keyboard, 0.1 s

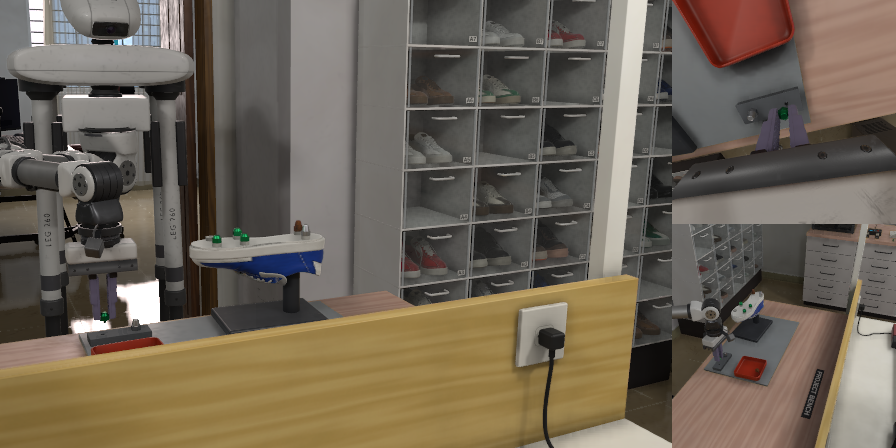R -390 417 1220, 0 100 0, -91 0 -41, 14. Camera 479, 0 21 98, 100 -1 0

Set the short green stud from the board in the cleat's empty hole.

> d9 r20 w5 q4 x14
